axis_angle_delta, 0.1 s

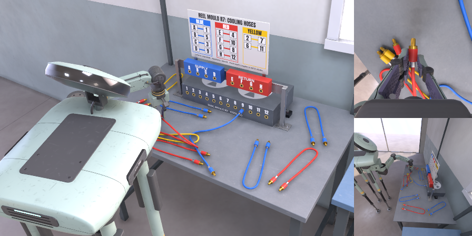R 703 67 85, 9 9 -99, 74 -67 0, 16. Base. Camera -674 -620 1210, 73 32 -60, 32 -94 -11

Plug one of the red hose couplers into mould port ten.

position: 0.0 0.0 0.7; rotation: 0.33 0.45 0.83 0.1; gripper: 0.7
base: 0.0 0.0 0.0
